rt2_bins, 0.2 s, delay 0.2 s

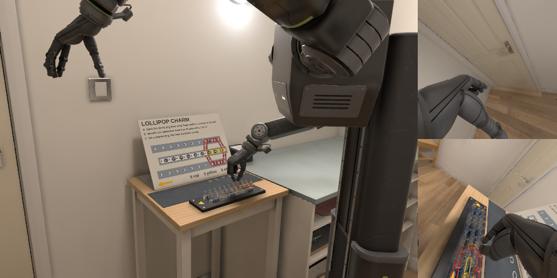R 211 -362 64, 3 2 -100, 94 35 4, 0, tips 13 31 104, 14 46 105, 6 37 62, -8 34 55, -18 33 50. L 569 70 461, 0 0 -100, -100 0 0, 81, tips 13 10 103, 18 -89 104, 3 -89 105, -11 -90 102, -24 -88 86. Base. Camera 238 682 466, 7 -97 -23, -100 -8 1

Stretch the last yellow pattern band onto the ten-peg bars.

0 128 129 127 129 126 156 255 128 128 128 128 128 128 128 128 128 128 128 128 128 128 128 128 128 128 128 128 128 0 128 128 128 128 128 128 128 128 128 128 128 128 128 128 128 128 128 128
